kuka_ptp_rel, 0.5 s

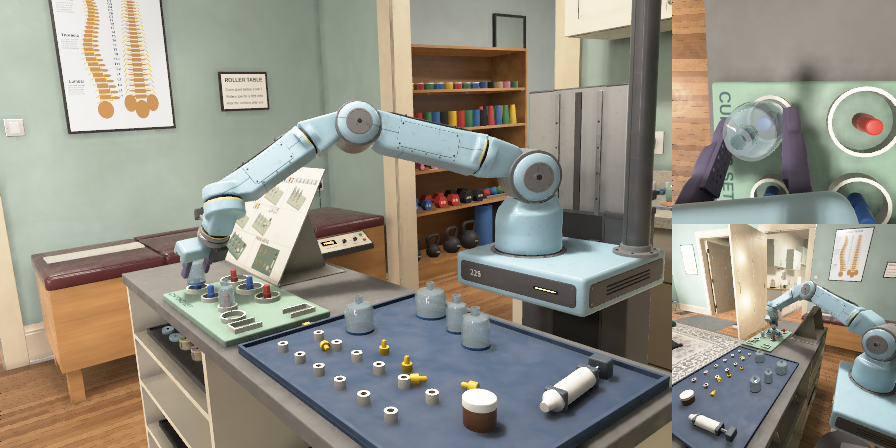R joints 33 66 18 57 -77 59 -106, 693 -401 66, 11 -56 -82, -98 -18 0, 40. Torso joints 519. Base. Camera 1108 762 373, -55 -81 -18, -82 57 -6

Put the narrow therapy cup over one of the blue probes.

PTP_REL {A1 0.00, A2 0.16, A3 -0.08, A4 0.05, A5 -0.05, A6 -0.21, A7 0.25}
GRIP(36.2)
